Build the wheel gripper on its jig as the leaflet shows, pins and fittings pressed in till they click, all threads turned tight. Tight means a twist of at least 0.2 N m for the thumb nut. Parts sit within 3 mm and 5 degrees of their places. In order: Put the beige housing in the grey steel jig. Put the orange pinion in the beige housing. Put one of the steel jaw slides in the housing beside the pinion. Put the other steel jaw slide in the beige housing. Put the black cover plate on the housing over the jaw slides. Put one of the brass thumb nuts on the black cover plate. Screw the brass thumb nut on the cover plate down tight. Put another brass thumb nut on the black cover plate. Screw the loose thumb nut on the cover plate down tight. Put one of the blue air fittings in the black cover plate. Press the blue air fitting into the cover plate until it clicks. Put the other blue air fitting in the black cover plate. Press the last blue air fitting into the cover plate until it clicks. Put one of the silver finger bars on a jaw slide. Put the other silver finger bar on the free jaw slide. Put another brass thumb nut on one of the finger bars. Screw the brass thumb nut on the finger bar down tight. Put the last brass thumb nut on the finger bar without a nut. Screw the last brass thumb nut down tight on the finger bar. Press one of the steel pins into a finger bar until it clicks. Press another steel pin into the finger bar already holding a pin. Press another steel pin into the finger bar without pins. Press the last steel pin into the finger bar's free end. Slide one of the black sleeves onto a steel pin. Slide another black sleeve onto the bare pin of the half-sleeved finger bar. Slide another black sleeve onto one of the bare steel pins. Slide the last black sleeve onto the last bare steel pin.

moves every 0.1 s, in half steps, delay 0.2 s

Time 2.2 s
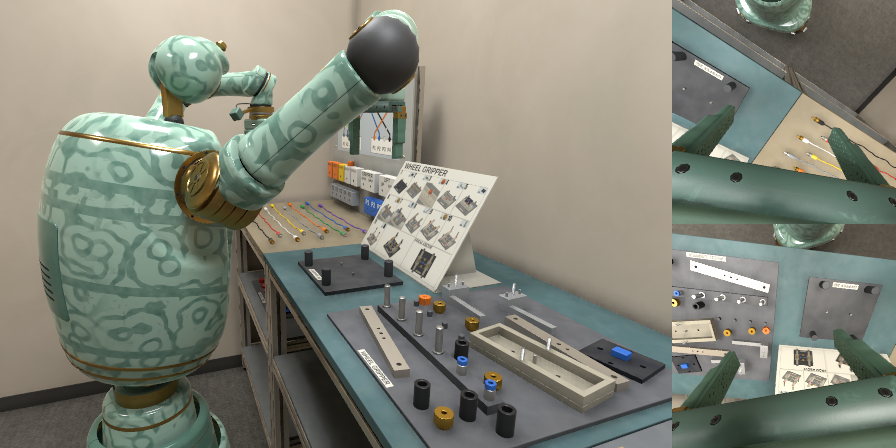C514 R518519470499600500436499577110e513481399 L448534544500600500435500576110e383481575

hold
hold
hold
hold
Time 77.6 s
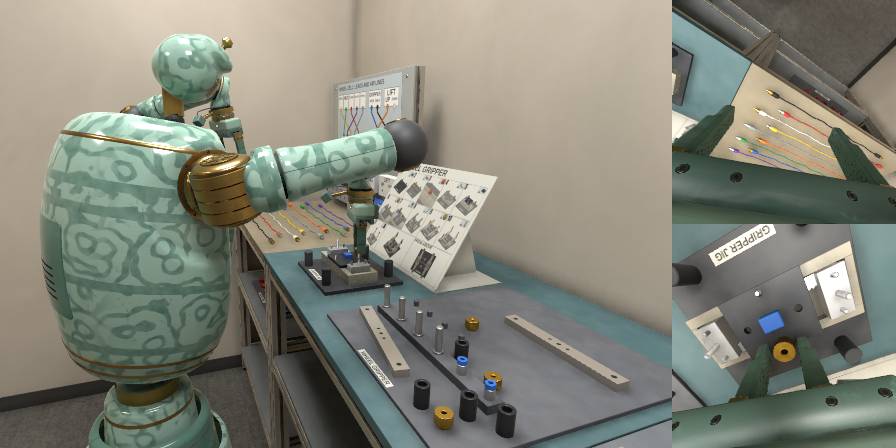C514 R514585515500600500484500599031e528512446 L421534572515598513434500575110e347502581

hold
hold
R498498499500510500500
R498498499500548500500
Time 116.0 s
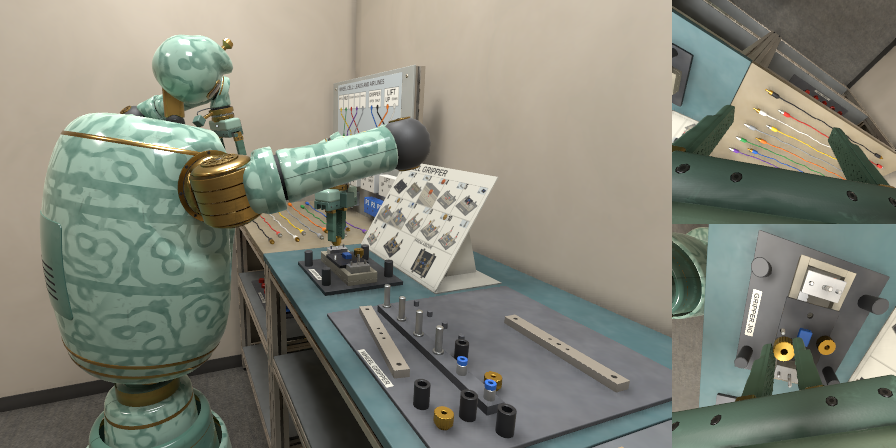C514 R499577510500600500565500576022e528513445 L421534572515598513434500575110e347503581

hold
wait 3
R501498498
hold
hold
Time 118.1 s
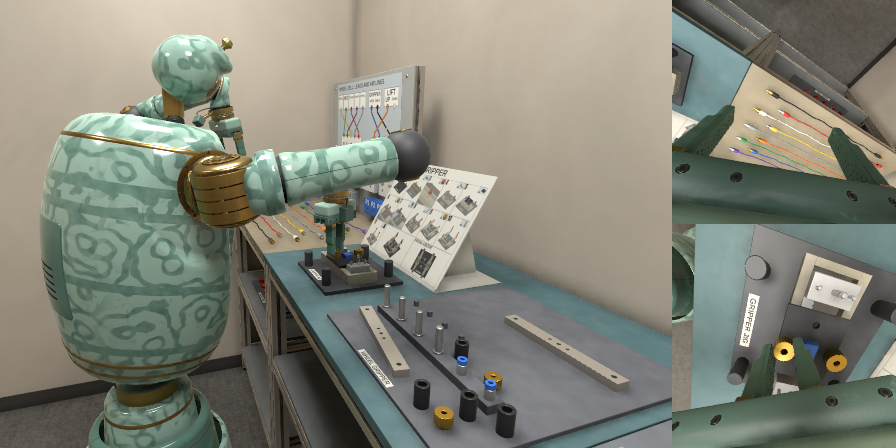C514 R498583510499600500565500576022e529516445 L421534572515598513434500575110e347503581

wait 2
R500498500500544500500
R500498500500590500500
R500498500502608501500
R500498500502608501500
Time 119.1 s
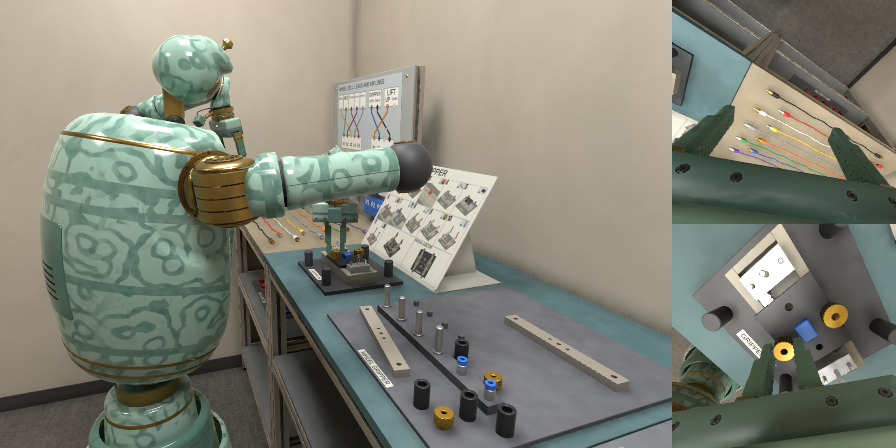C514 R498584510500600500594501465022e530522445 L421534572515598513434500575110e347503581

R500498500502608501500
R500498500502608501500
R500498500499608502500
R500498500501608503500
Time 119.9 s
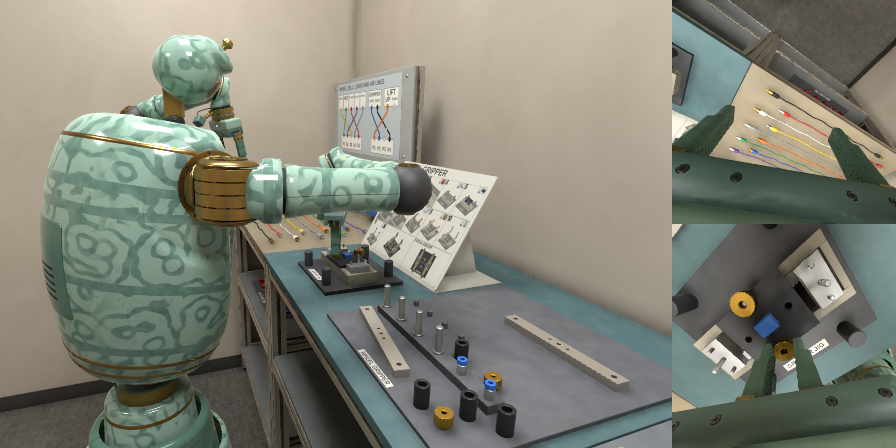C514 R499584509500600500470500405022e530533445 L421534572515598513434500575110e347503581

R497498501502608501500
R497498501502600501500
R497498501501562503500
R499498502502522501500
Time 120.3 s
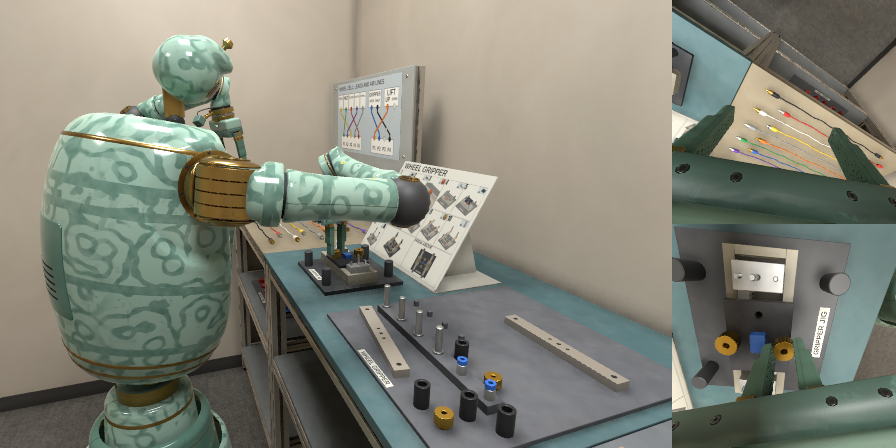C514 R499584509500600500411500454022e529539445 L421534572515598513434500575110e347503581

hold
R499498502500500500500
hold
R500498500
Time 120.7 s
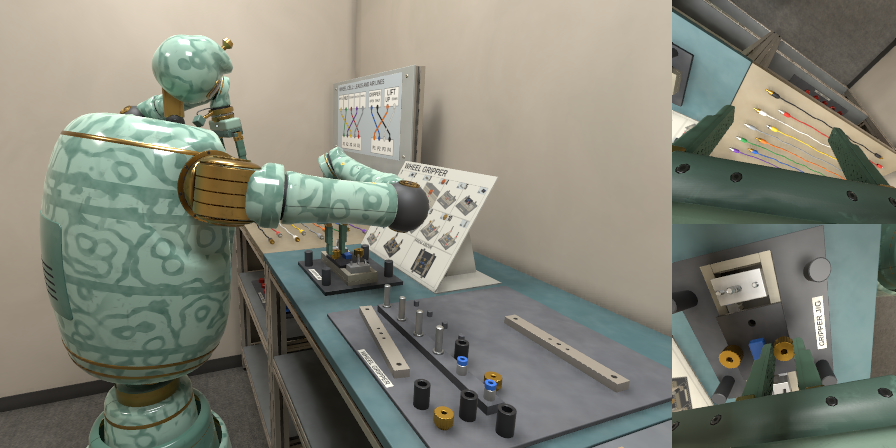C514 R499584509499600500407500464022e529539445 L421534572515598513434500575110e347503581

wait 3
R500500500500500500510
R500500500500500500509
R500500500500498500500
hold
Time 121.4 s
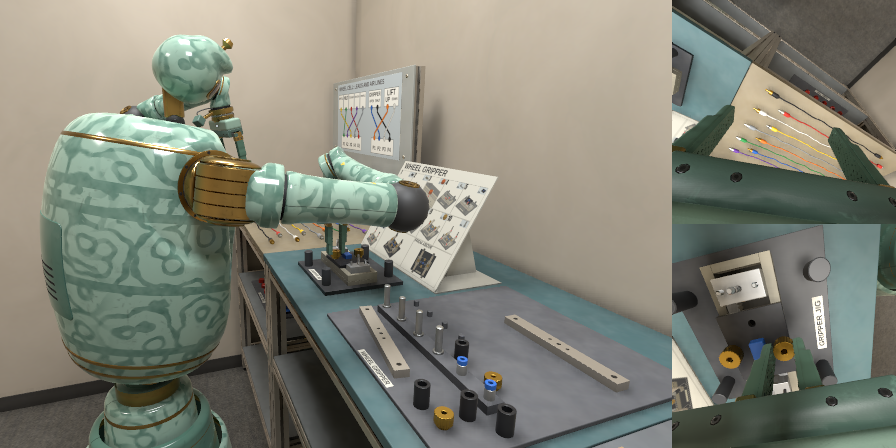C514 R499584509499600500407500464032e529540445 L421534572515598513434500575110e347503581

R498498499500496500500
R498498499500464500500
R498498499498422499500
R498498499500400500500
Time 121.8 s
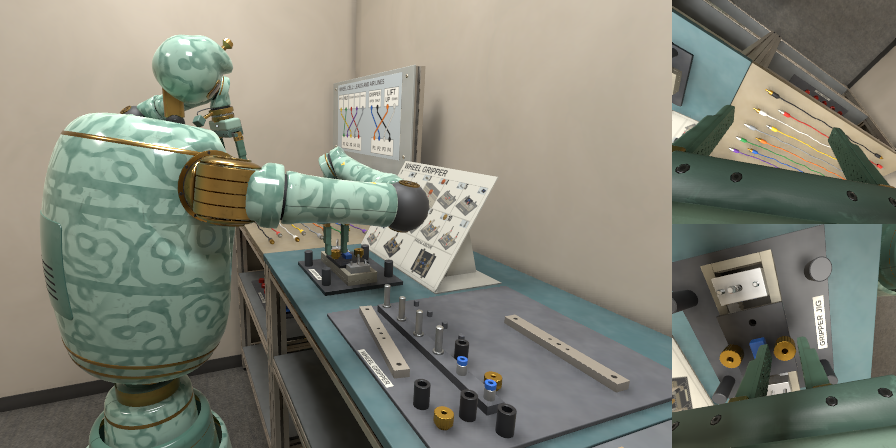C514 R499584509499600500408500460031e529539445 L421534572515598513434500575110e347503581

R498498499500394500500
R501498498500394500500
R500498500500396500500
R500500500500396500500
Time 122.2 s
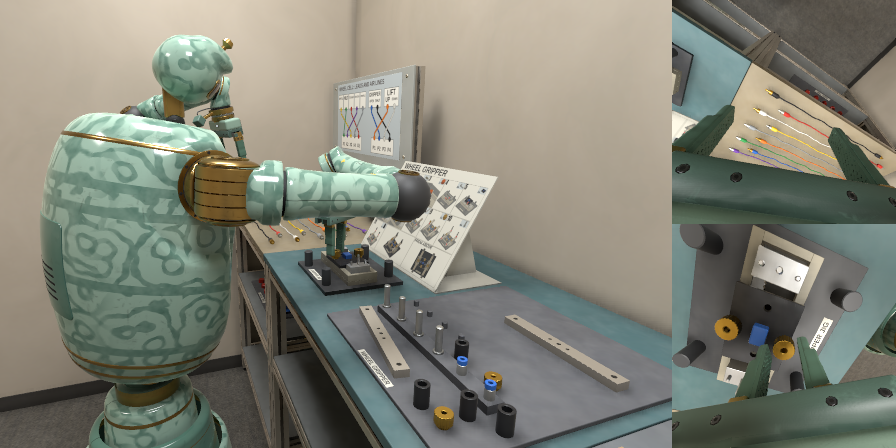C514 R498584509500600500459499409031e530532445 L421534572515598513434500575110e347503581

R498500499500394500500
R499498497500394500500
R501498498500396500500
R500498500500396500500
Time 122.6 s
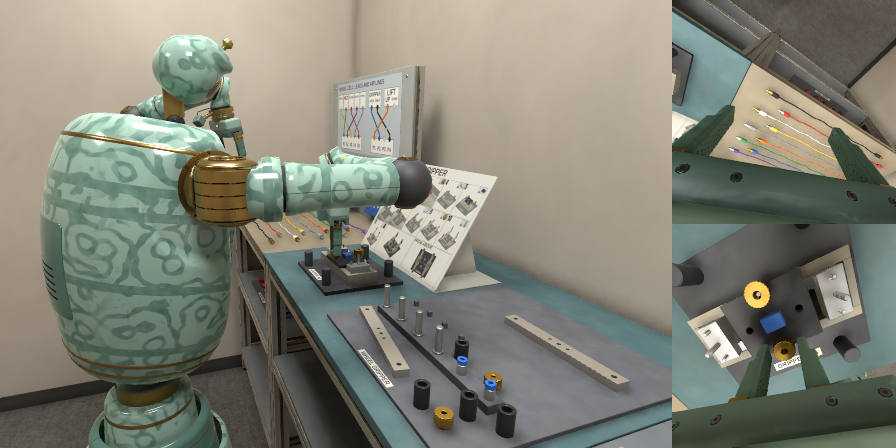C514 R498584510500600499535500407031e530526445 L421534572515598513434500575110e347503581

R500500500500396500500
R498500499500394500500
R499498497499394502500
R501498498499396502500
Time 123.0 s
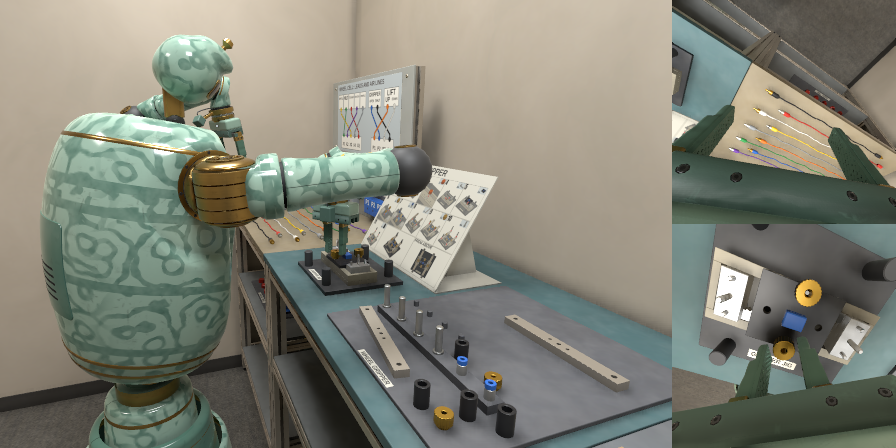C514 R499584510500600499591500458031e529521445 L421534572515598513434500575110e347503581

R500498500500396500500
R500500500500396500500
R500498500500396500500
R501498498499394502500
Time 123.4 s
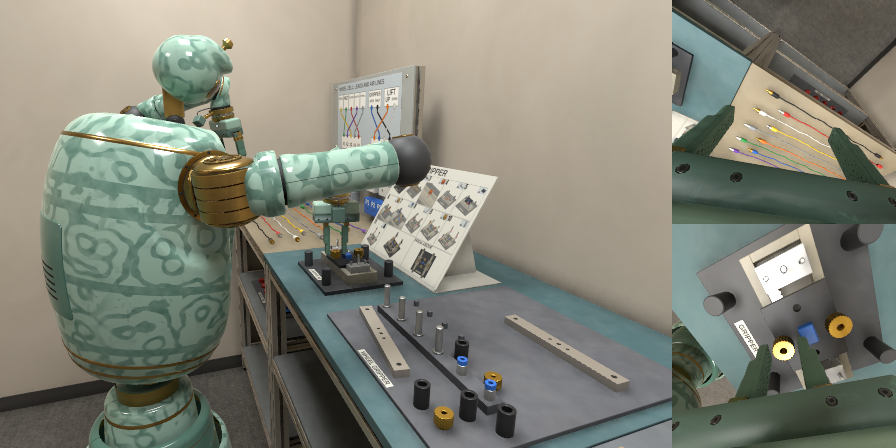C514 R498584510500600500594500535031e529517445 L421534572515598513434500575110e347503581

R501498498499394502500
R498500499500396500500
R498500499500396500500
R499498497499394502500
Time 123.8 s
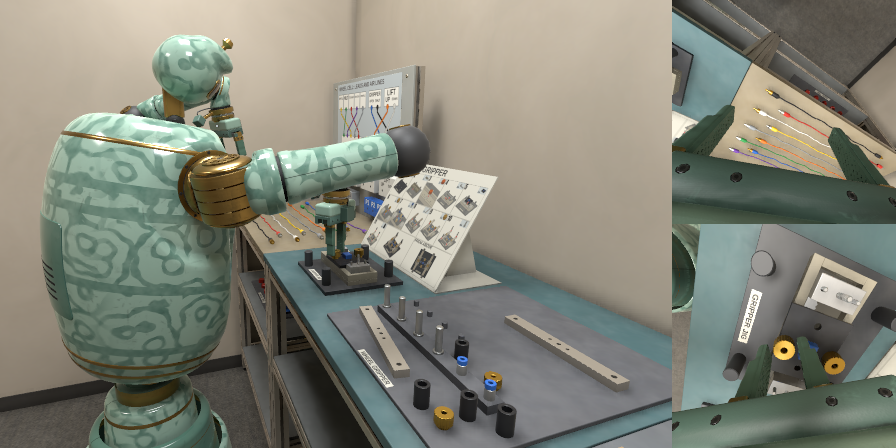C514 R499584509500600500541500591031e528513446 L421534572515598513434500575110e347503581

R500498500499398502500
R500500500500430500500
hold
R501498498500494500500
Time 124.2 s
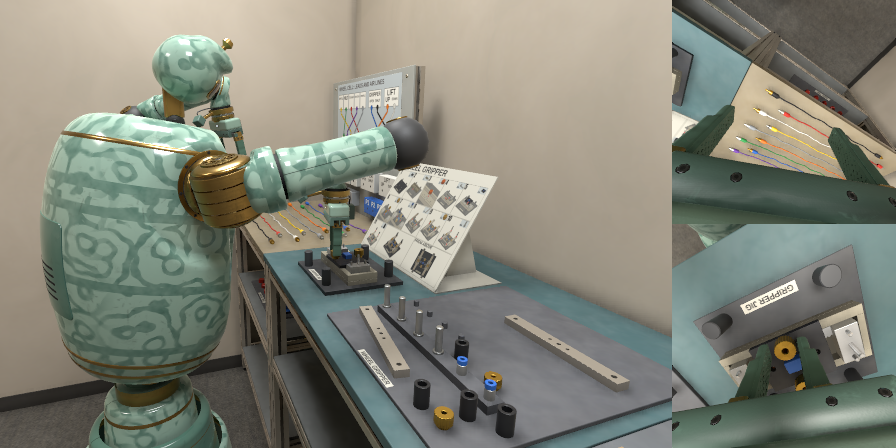C514 R498584510499600500469500595031e527511446 L421534572515598513434500575110e347503581

R501498498500500500500
R500498500500502500469
R498500499
hold
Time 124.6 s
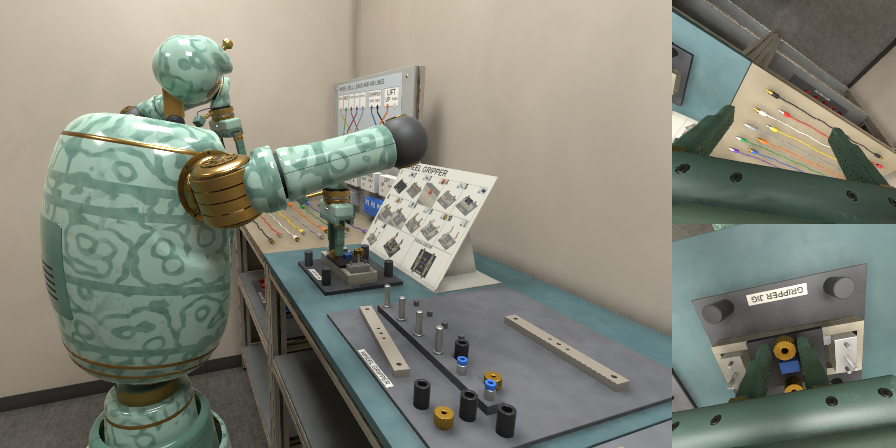C514 R499584509500600500463500593029e527510446 L421534572515598513434500575110e347503581

hold
R498500499500502500500
R498500499500534500500
R498500499500576500500
R498500499500600500500
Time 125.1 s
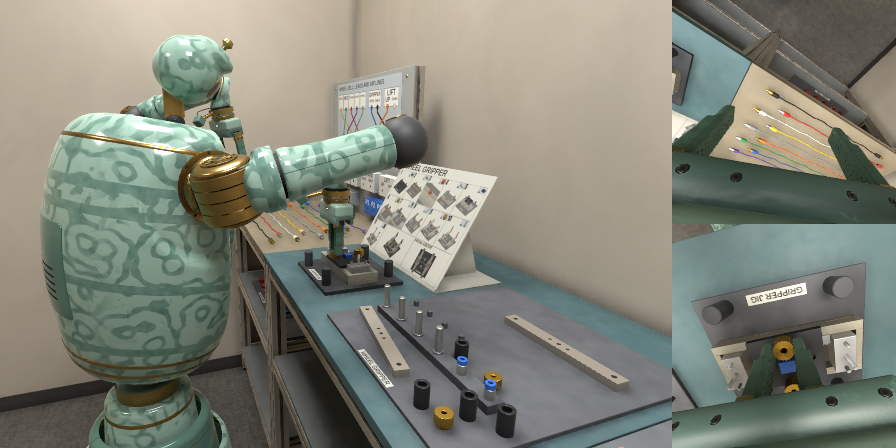C514 R499584509500600500466500594022e527511446 L421534572515598513434500575110e347503581

R498500499500604500500
R498500499500604500500
R498500499500604500500
R498500499500606500500
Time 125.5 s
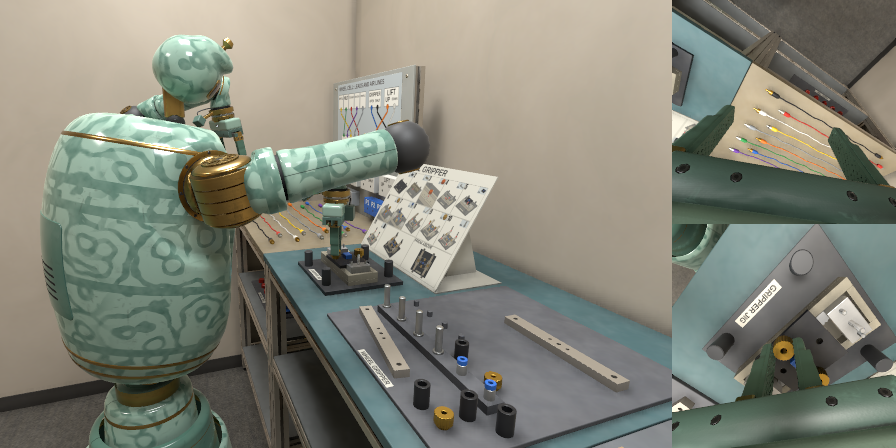C514 R499584509499600500537500593022e528514445 L421534572515598513434500575110e347503581

R498500499500606500500
R498500499500604500500
R497500501500604500500
R499500502500606500500
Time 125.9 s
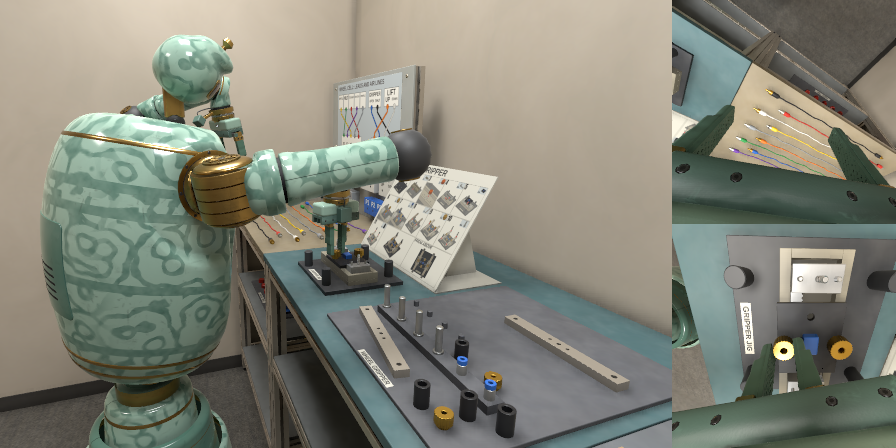C514 R499584509499600500595501531022e529518445 L421534572515598513434500575110e347503581

R499500502501604498500
R499498502501604498500
R499498502500604500500e502530501
R499498502500604500500
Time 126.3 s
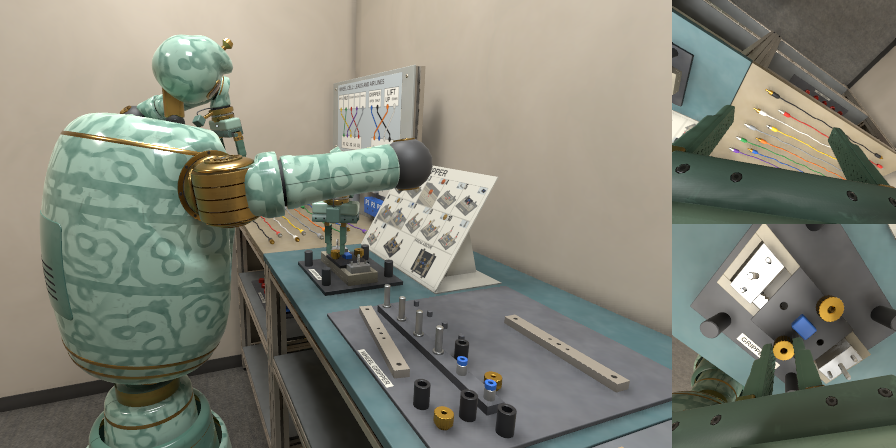C514 R498584509500600500589500455022e530522445 L421534572515598513434500575110e347503581

R499498502501606498500
R499498502501606498500
R499498502500604500500
R499498502500604500500
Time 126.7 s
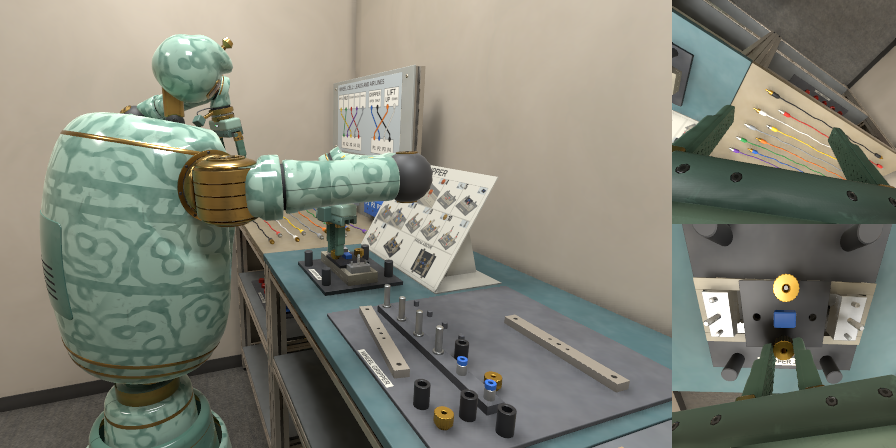C514 R498584509500600499540500408022e530528445 L421534572515598513434500575110e347502581

R499498502501604498500
R499498502501604498500
R499498502502604501500
R499498502502604501500
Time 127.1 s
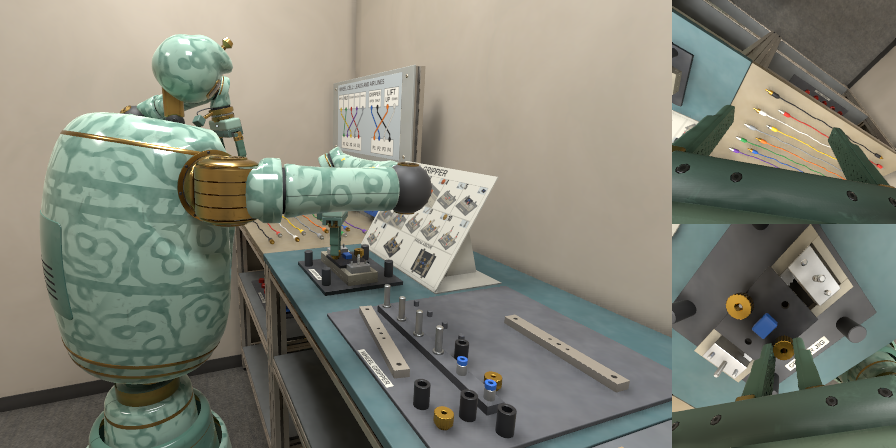C514 R498584509500600499456499410022e530533445 L421534572515598513434500575110e347502581

R499498502502602501500
R499498502502570501500
R499498502500528500500
hold
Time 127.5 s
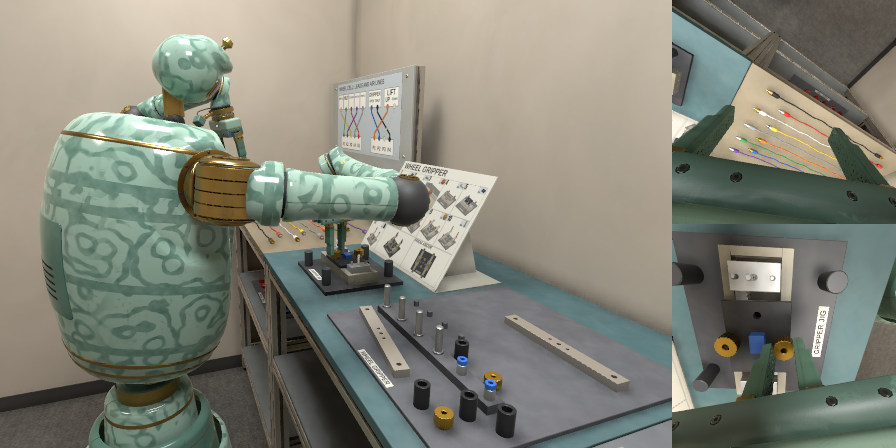C514 R499584509499600499411499455022e529538445 L421534572515598513434500575110e347502581

hold
R500498500503500499510
R500498500503500499509
hold
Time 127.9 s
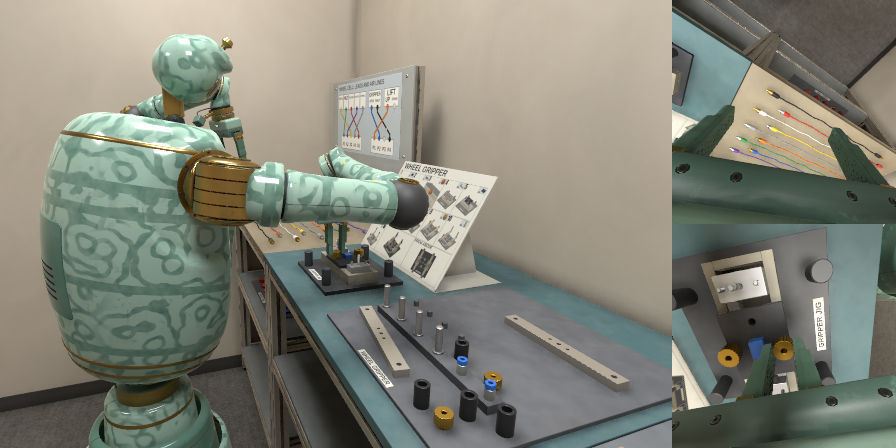C514 R499584509499600499408499461022e529538445 L421534572515598513434500575110e347502581

hold
R498498499500482500500
R498498499500442500500
R500500500498410499500
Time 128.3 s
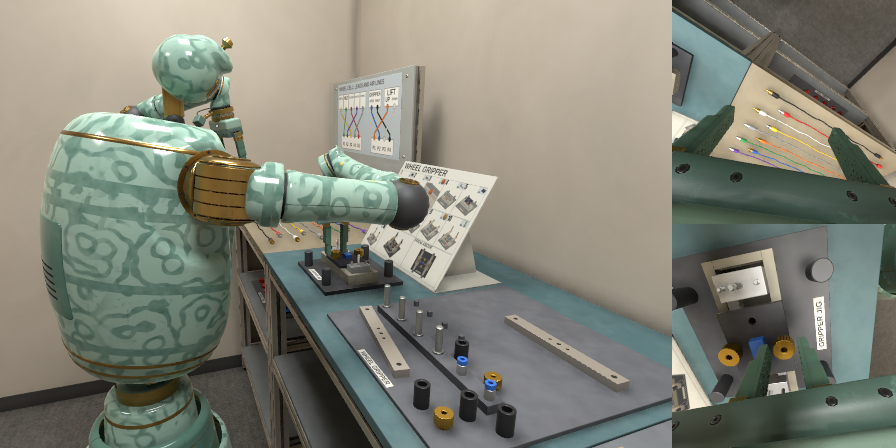C514 R499584509500600500409500459031e529538445 L421534572515598513434500575110e347502581

R500500500498398499500
R500498500500396500500
R501498498500394500500
R499500497500394500500
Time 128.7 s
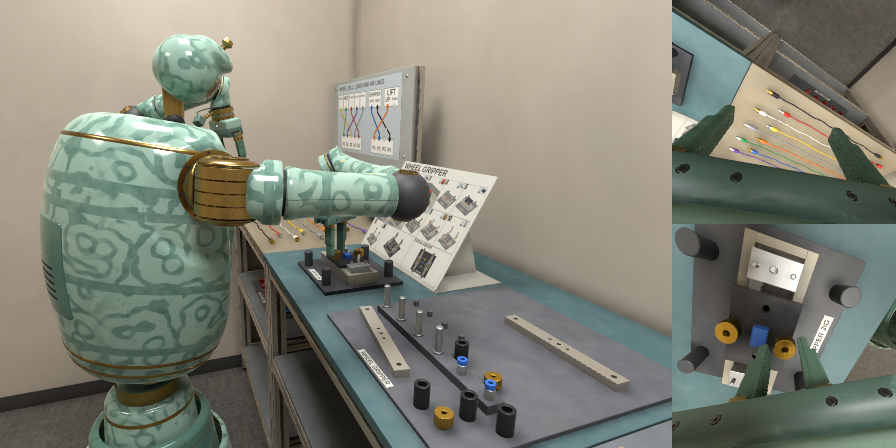C514 R499584510500600499452500412031e530532445 L421534572515598513434500575110e347502581

R498500499500396500500
R500498500500396500500
R500498500500394500500
R501498498499394502500
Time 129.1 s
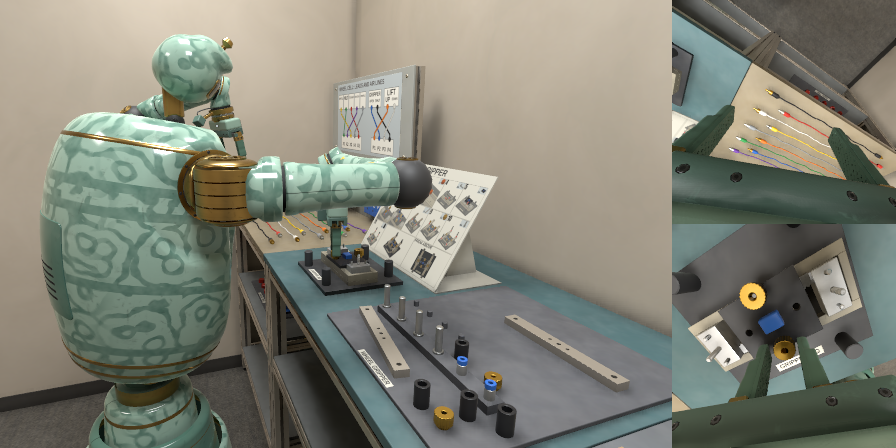C514 R498584510500600500538500407031e530526445 L421534572515598513434500575110e347502581

R499498497499396502500
R500498500500396500500
R498500499500396500500
R500500500500396500500
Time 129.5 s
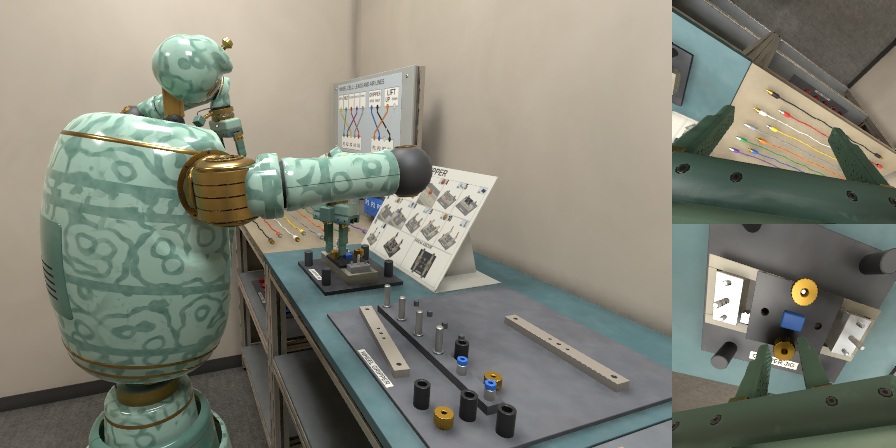C514 R498584509499600500588500452031e530521445 L421534572515598513434500575110e347502581

R501500498500394500500
R501498498500394500500
R498498499500396500500
R498498499499396502500
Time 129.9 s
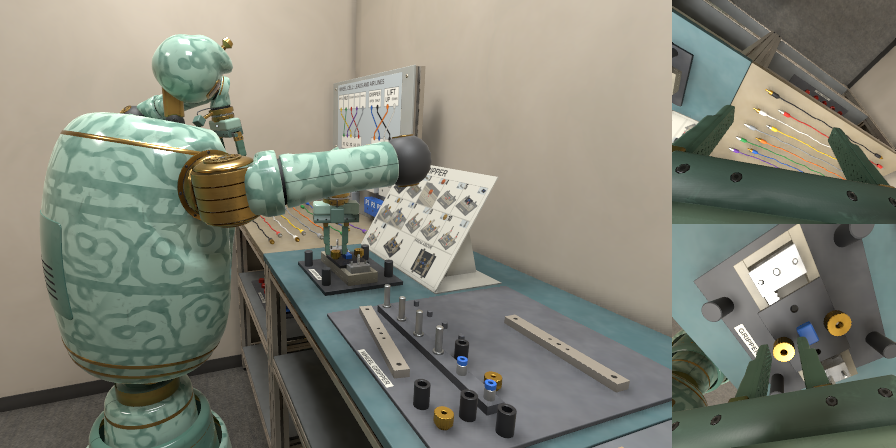C514 R499584509500600500596500529031e529517445 L421534572515598513434500575110e347502581

R500498500499394502500
R501500498500394500500
R501500498500396500500
R498498499500396500500
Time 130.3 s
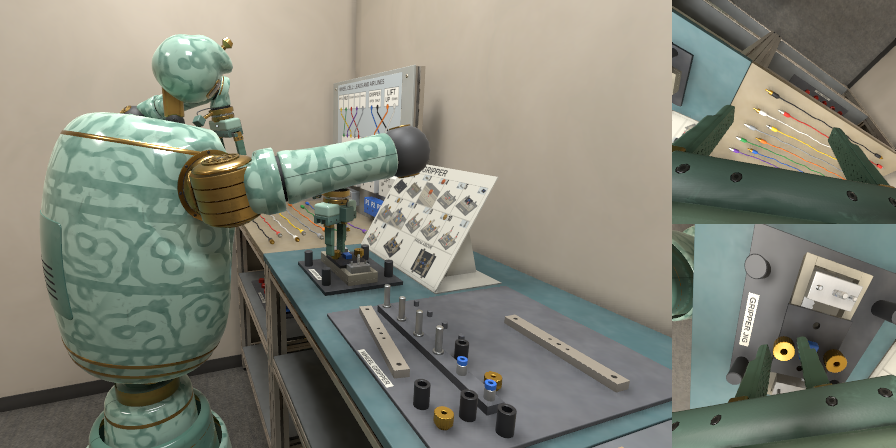C514 R499584510500600500547500588031e528513445 L421534572515598513434500575110e347502581

R500498500500396500500
R500498500500410500500
R500500500500450500500
hold
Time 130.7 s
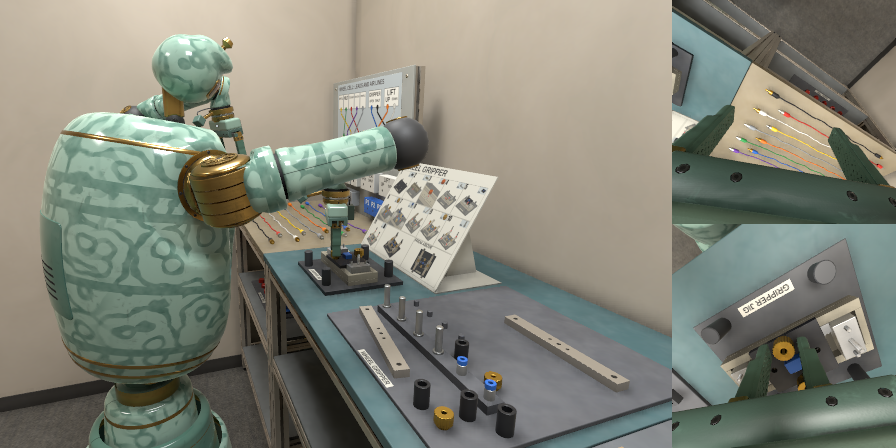C514 R499584510500600500473500596031e527510446 L421534572515598513434500575110e347502581

hold
R499498497500502500469
hold
hold
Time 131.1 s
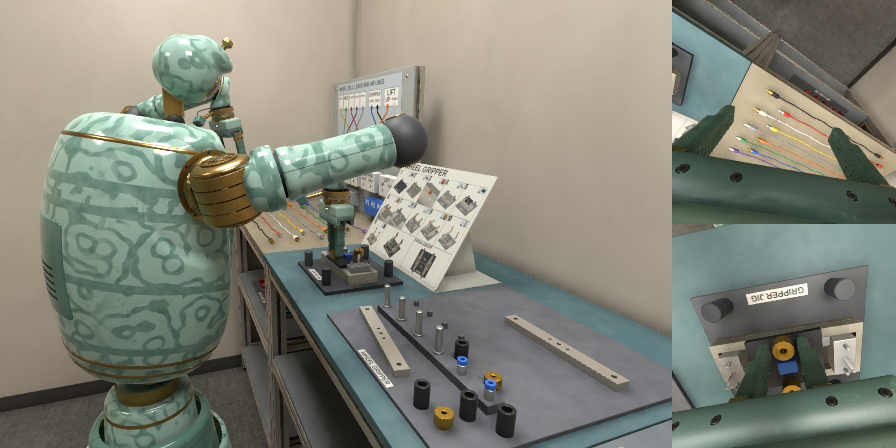C514 R499584510500600500460500592023e527510446 L421534572515598513434500575110e347502581

hold
R498498499500502500500
R498498499500534500500
R498498499500576500500
R498498499500600500500
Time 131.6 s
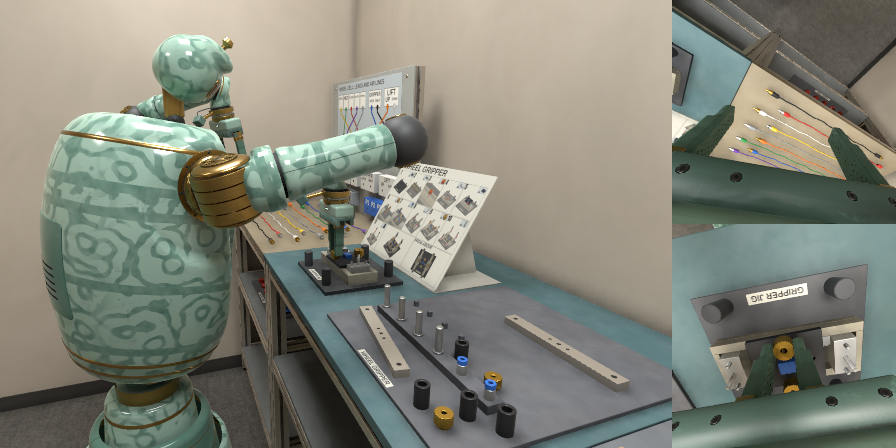C514 R499584510500600500470500595022e527510446 L421534572515598513434500575110e347502581

R498498499500604500500
R498498499500606500500
R498498499500606500500
R498498499500604500500
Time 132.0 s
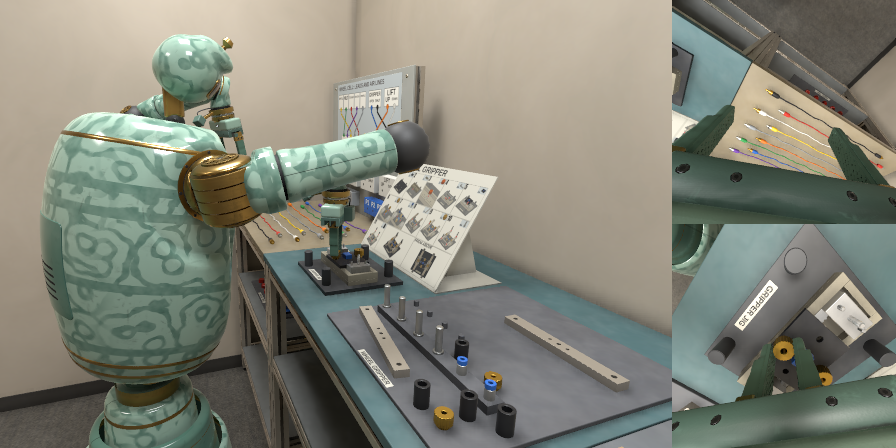C514 R499584509500600500544500590022e528513445 L421534572515598513434500575110e347502581

R498498499500604500500
R499498502500606500500
R499498502500606500500
R499498502501606498500
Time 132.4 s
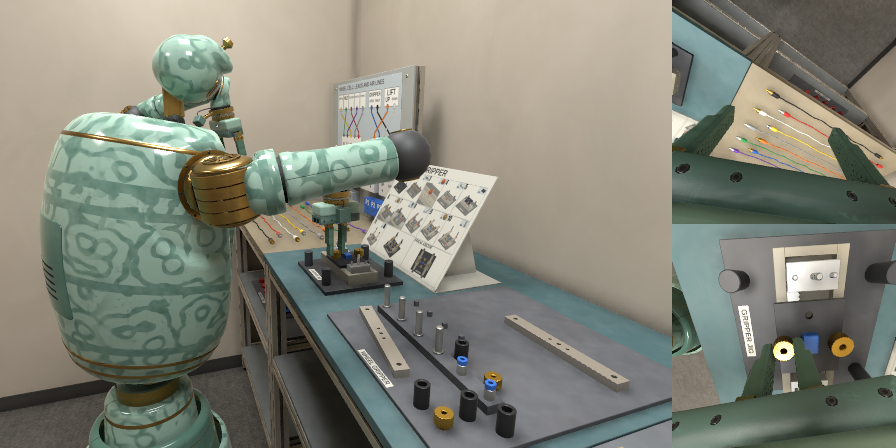C514 R499584509500600499595501532022e529517445 L421534572515598513434500575110e347502581

R500498500501604498500
R499498502503604499500
R499498502501606498500e505528497
R499498502501606498500
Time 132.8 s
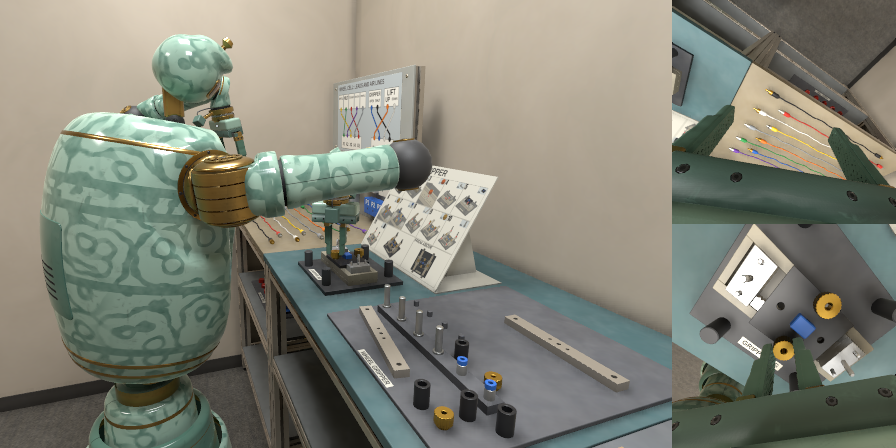C514 R498584509499600500590500456022e530521445 L421534572515598513434500575110e347502581

R499498502500604500500
R499498502501604498500
R500498500501606498500
R500498500502606501500
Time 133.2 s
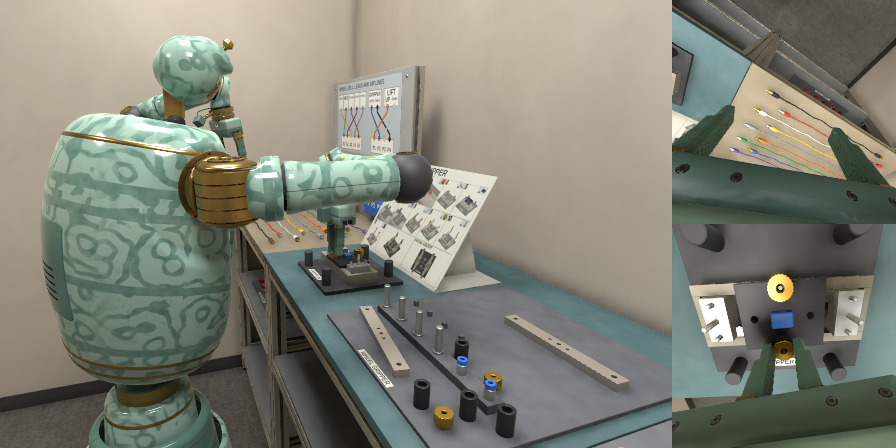C514 R498584509500600499533499405022e530527445 L421534572515598513434500575110e347503581

R500498500502604501500
R500498500500604500500
R500498500500606500500
R500496500501606498500
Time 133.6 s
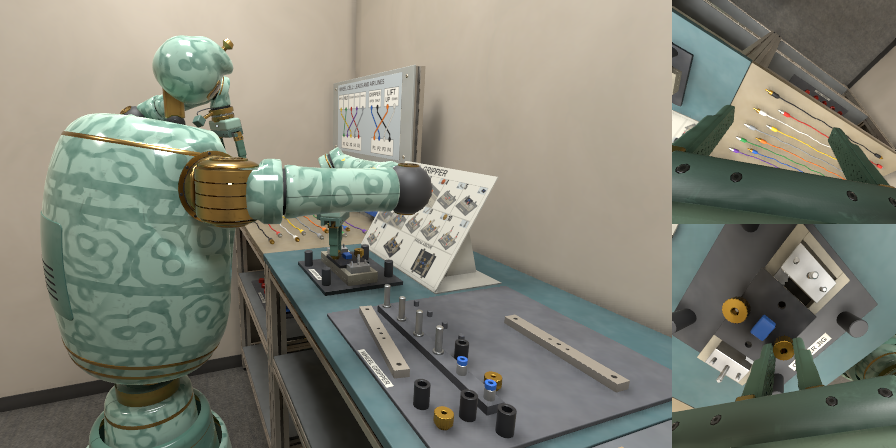C514 R498584509499600500456499410022e530533445 L421534572515598513434500575110e347503581

R500496500501602498500
R500496500500568500500
R500496500502528501500
hold
